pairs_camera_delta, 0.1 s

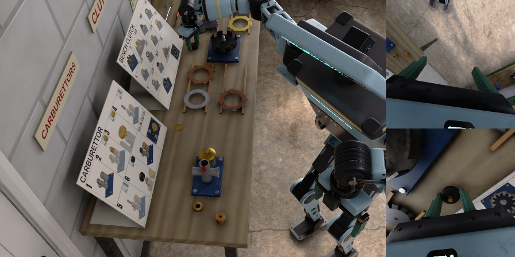R 1 -376 1944, 12 62 78, -64 65 -42, 41. L 340 200 1020, 11 62 77, 54 62 -57, 110. Base. Camera 1286, -11 -62 -77

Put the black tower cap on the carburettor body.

R: position x=-2 y=-2 z=-29 rotation rx=-0.2 ry=-1.2 rz=-1.4 grip=-10 | L: position x=+0 y=+0 z=+0
